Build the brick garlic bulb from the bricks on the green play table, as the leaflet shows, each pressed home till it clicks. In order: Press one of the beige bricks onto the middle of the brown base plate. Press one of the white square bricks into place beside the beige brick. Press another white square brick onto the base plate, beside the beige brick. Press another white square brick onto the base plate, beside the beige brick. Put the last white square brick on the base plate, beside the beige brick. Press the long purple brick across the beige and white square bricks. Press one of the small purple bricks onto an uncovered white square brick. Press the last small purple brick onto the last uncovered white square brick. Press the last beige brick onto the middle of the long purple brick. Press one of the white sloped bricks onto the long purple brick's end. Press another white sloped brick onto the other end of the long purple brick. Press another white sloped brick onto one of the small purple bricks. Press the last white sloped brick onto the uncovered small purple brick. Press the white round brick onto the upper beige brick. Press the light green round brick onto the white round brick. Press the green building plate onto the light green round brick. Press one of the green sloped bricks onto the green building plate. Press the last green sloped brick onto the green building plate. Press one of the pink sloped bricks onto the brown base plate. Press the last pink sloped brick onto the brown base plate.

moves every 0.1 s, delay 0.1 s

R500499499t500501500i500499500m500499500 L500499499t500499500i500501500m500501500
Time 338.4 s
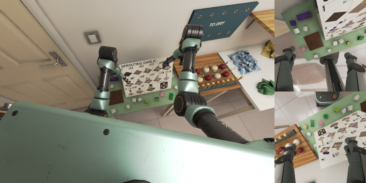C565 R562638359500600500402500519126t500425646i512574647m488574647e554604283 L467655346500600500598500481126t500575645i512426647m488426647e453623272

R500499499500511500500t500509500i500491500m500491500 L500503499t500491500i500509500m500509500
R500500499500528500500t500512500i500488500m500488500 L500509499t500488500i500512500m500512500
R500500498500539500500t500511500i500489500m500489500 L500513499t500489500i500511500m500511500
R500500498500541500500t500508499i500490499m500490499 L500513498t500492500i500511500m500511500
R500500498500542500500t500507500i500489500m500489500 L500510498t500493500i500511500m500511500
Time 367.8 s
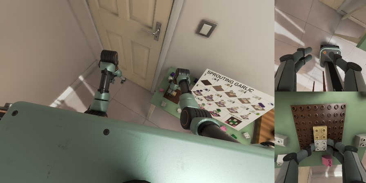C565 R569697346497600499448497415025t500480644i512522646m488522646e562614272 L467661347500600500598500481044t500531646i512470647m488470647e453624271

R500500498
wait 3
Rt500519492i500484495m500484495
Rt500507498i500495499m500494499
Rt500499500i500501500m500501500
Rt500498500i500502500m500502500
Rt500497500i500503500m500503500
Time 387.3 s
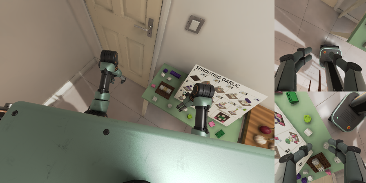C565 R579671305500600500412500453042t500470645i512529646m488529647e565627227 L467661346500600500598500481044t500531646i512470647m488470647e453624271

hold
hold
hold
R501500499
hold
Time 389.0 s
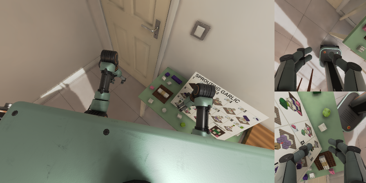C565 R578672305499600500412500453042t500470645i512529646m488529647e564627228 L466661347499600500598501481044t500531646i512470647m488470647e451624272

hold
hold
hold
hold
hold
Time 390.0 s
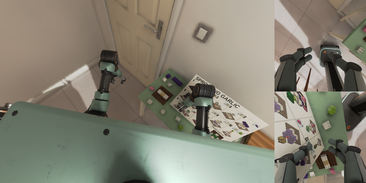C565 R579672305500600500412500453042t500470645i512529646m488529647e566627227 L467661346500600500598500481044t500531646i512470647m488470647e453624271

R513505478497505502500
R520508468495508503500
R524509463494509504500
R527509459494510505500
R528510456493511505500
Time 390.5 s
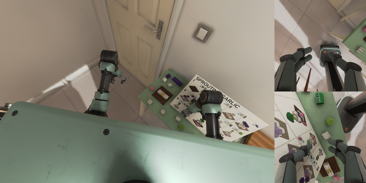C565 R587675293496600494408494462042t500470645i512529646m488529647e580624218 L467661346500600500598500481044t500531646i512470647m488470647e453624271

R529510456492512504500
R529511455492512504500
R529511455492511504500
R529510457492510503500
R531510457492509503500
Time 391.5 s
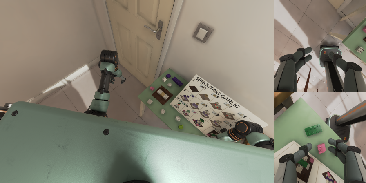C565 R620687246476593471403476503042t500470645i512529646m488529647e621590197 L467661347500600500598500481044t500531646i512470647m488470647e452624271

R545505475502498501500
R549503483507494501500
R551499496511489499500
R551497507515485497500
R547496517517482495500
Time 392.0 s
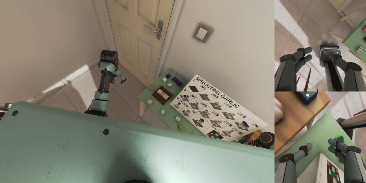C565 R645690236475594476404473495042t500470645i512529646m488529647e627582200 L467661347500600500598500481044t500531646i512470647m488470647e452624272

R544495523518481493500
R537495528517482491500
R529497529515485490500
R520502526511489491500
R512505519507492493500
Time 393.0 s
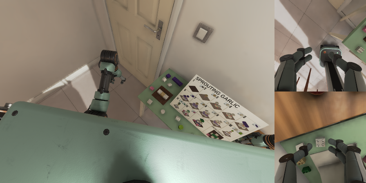C565 R671690255497600506412500453042t500470645i512529646m488529647e627585205 L467661347500600500598500481044t500531646i512470647m488470647e452624271

hold
R498498499
R498497499
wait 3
R499499500
hold
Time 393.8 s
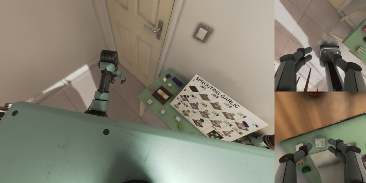C565 R671690254497600506412500453042t500470645i512529646m488529647e628584205 L467661347500600500598500481044t500531646i512470647m488470647e452624271

hold
hold
hold
R499502501
R499506502
R498510501
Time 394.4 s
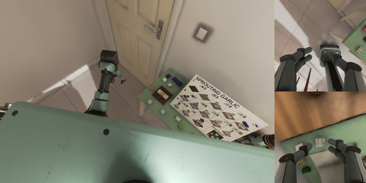C565 R671691255497600506412500453042t500470645i512529646m488529647e627585205 L467661347500600500598500481044t500531646i512470647m488470647e452624271

R499512500
R499513499
R499511499
R499508499
R498505500
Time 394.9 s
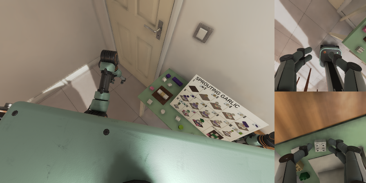C565 R670698255497600506412500453042t500470645i512529646m488529647e623593209 L467661347500600500598500481044t500531646i512470647m488470647e452624271

hold
hold
hold
Rt500505500i500496500m500495500
hold
Rt500505500m500495500
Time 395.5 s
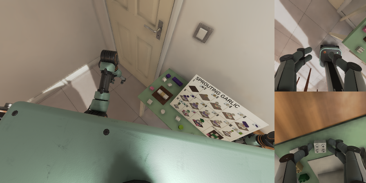C565 R670699255497600506412500453038t500472645i512527646m488528647e622594209 L467661347500600500598500481044t500531646i512470647m488470647e452624271

Rt500505500i500496500m500495500
Rt500505500i500496500m500495500
Rt500505500m500495500
Rt500499500i500500501m500501500
Rt500510497i500494499m500493498
Rt500519492i500486496m500485495
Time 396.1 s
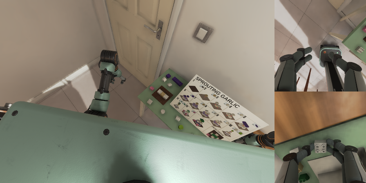C565 R670699255497600506412500453029t500477646i512524647m488523647e622594209 L467661347500600500598500481044t500531646i512470647m488470647e452624271

Rt500527488i500480493m500479492
R498493497499500501500i500480492m500479492
R496481493498502502500i500479492m500478492
R489475484494506503500
R479477472489512506500
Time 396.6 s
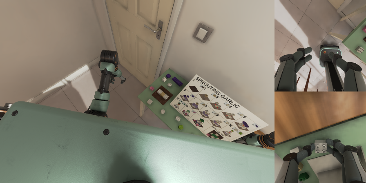C565 R670696254496600505411498454025t500480645i512522646m488522646e624591207 L467661347500600500598500481044t500531646i512470647m488470647e452624271

R468484465484520508500
R460490466481527507500
R455495473480532504500
R453497484480534500500
R452498496482536497500
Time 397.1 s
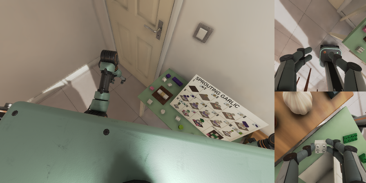C565 R652689239483597481402482495025t500480645i512522646m488522646e629579201 L467661347500600500598500481044t500531646i512470647m488470647e452624272

R453497506485537493500
R453496514487537491500
R454494522488538489500
R455493528490539488500
R456492532491540487500
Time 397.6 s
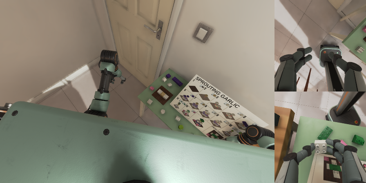C565 R627687243477592469421501561025t500480645i512522646m488522646e623587198 L467661347500600500598500481044t500531646i512470647m488470647e452624272

R457492534492540487500
R458491538493540488500
R457490541493541488500
R458490542493540488500
R459490543494540488500
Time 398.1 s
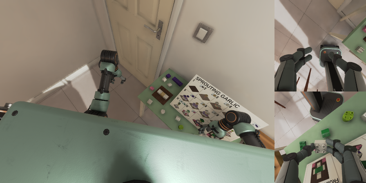C565 R605683262477593472485525596025t500480645i512522646m488522646e610605203 L467661347500600500598500481044t500531646i512470647m488470647e453624271

R460490544494541489500
R460490545494541490500
R461491546493540490500
R462491546493540490500
R462491547493541491500
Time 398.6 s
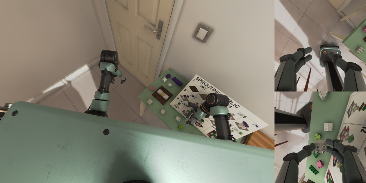C565 R584678286477595478557531576025t500480645i512522646m488522646e586623220 L467661347500600500598500481044t500531646i512470647m488470647e453624271

R464492547493540491500
R466494548493540491500
R468496549494540491500
R470498551494541490500
R475502552495541489500
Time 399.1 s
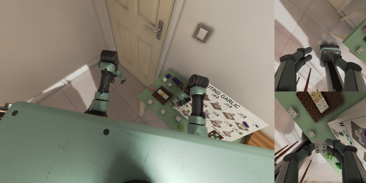C565 R566675312478596482596524511025t500480645i512522646m488522646e564625245 L467661346500600500598500481044t500531646i512470647m488470647e453624271

R483509552496541488500
R492516548499538488500
R501523543502534487500
R507526533503527488500
R509525521504518491500
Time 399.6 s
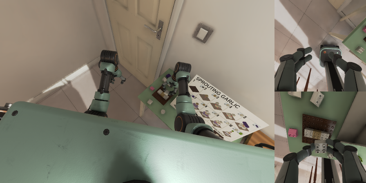C565 R558682339489599488582503443025t500480645i512522646m488522646e556616267 L467661346500600500598500481044t500531646i512470647m488470647e453624271

R508520513504511494500
R505510504502505497500t500522490i500489496m500475490
Rt500521491i500495499
R500499499501500500500t500515495i500500501m500480493
hold
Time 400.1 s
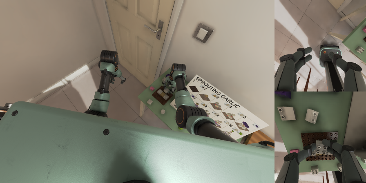C565 R561690346497600493570497429019t500482644i512513644m488523647e557613273 L467661346500600500598500481044t500531646i512470647m488470647e453624270

Ri500499500
Rt500515494
hold
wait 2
R500490499500498500500
R500483500499495500500
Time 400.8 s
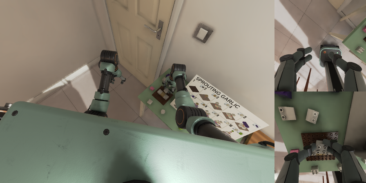C565 R561690346496600494570498429020t500482645i512514645m488523647e557613273 L467661346500600500598500481044t500531646i512470647m488470647e453624271

R499495501499489499500
R499512502499485499500
R499513501499489499500
Rt500516493i500498499m500478492
Rt500515494i500499500m500479493
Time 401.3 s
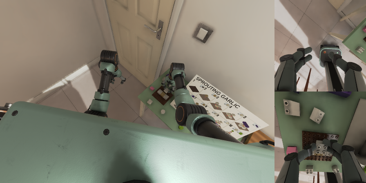C565 R561691347499600491582496442020t500482645i512514645m488523647e557611275 L467661346500600500598500481044t500531646i512470647m488470647e453624271

Rm500479492
hold
hold
R501499500
hold
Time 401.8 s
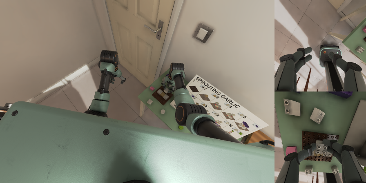C565 R561691347499600492582496443020t500482645i512514645m488523647e556611275 L467661346500600500598500481044t500531646i512470647m488470647e453624271

R501499499
hold
hold
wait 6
R499503499
R498506498
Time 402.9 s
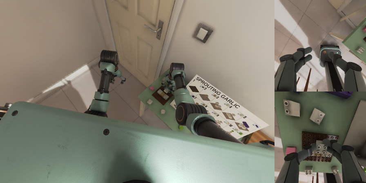C565 R561691347499600492582496443020t500482645i512514645m488523647e557611276 L467661346500600500598500481044t500531646i512470647m488470647e453624271

R498508498
R499508499i500500501m500478491
R499506498
R499504498
R499502498
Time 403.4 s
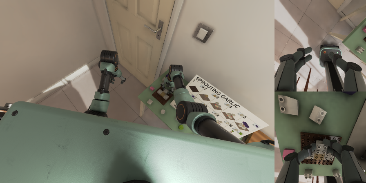C565 R561695347499600491582496443020t500482645i512514645m488523647e557610277 L467661346500600500598500481044t500531646i512470647m488470647e453624271

R499501498
R500501498
R500502499
R500501499
Rt500516493i500499499m500477491
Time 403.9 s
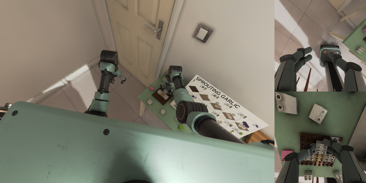C565 R560697347499600491582496443020t500482645i512514645m488523647e557609278 L467661346500600500598500481044t500531646i512470647m488470647e453624271

Rt500519492i500497498m500475490
Rt500521490i500495498m500473489
Rt500522490m500472488
Rt500523489i500493498m500471488
hold
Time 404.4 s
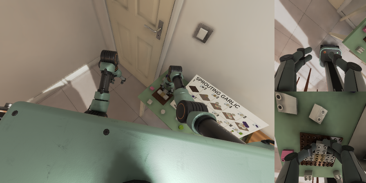C565 R560697347499600492582496443019t500482644i512513645m488523646e557609278 L467661346500600500598500481044t500531646i512470647m488470647e453624271

hold
R500505498503500497500
R499509498505500496500
R499511497503500497500
R500512497
R501512497t500523489i500488494m500475492
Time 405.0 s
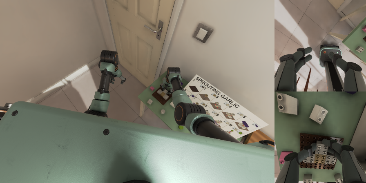C564 R561698348504600496582495443018t500483644i512513645m488524646e556611277 L467661347500600500598500481044t500531646i512470647m488470647e453624272

R501512497
hold
hold
R502505497498500502500
R503500497496500504500
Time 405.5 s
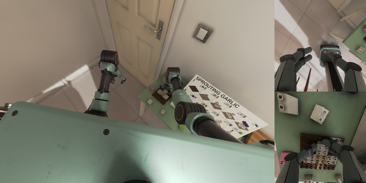C564 R560698349503600496582495443017t500485643i512512644m488525646e556610278 L467661347500600500598500481044t500531646i512470647m488470647e453624272

R502499498496500504500
hold
hold
hold
hold
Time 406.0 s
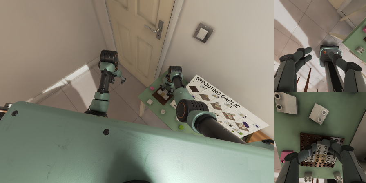C565 R560698347499600491582496443017t500484643i512512644m488525647e557609278 L467661346500600500598500481044t500531646i512470647m488470647e453624271

Rt500517493i500494498m500478494
Rt500511496i500497499m500485496
Rt500504499i500499500m500495499
Rt500499500i500501500m500501500
Rt500498500i500502500m500502500
Rt500497500i500503500m500503500
Rt500496500i500504500m500503500
Rt500486501i500517501m500509499
Rt500482502i500521502m500506500
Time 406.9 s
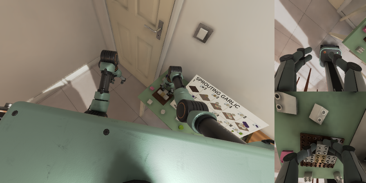C565 R560698347499600492582496443024t500481643i512516644m488529647e557609278 L467661346500600500598500481044t500531646i512470647m488470647e453624271

Rt500481502i500520502m500502500
Rt500492501i500507501
R500497499i500503502
R500487498500500501500t500501500i500499500m500498499
R498475496500500502500t500511498i500492499m500492498
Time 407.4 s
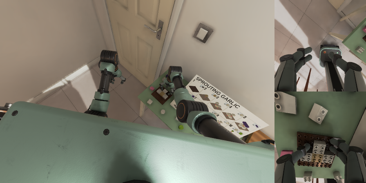C565 R560697347499600491582496443052t500464645i512534647m488533647e557609278 L467661346500600500598500481044t500531646i512470647m488470647e453624271

R494464491499500506500t500520495i500486497m500485496
R492456486498500510500t500503500i500497500m500498500
R495449482499500510500t500493502i500504501m500506501
R501447480500500508500t500489503m500509502
R512456474503500501500
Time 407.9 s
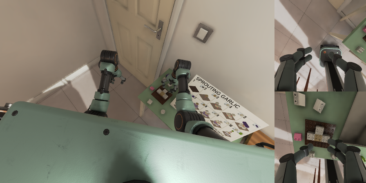C565 R558675341486599491582506443041t500470645i512529646m488528646e556616268 L467661346500600500598500481044t500531646i512470647m488470647e453624271

R523468468505500494500
R527479464505501491500
R526486463504501490500
R520492468502500493500
R516495475501500496500
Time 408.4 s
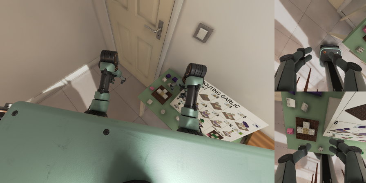C565 R569662324497600500582502443047t500467645i512532646m488531646e555624251 L467661346500600500598500481044t500531646i512470647m488470647e453624271

R510497486500500498500
hold
R500499499
hold
hold
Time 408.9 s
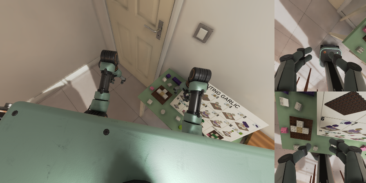C565 R573661319500600500582500443047t500467645i512532646m488531646e557625244 L467661346500600500598500481044t500531646i512470647m488470647e453624271

B500501496
B500503489
B500505482
B500507475
B500509467
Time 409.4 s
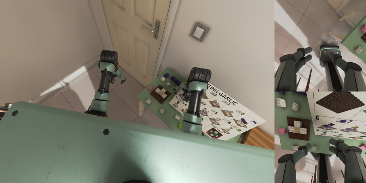C565 R572661319499600500582500443047t500467645i512532646m488531646e557625245 L467661346500600500598500481044t500531646i512470647m488470647e453624270

B499511459
B499513454
B500514448
B500516442
B500518435
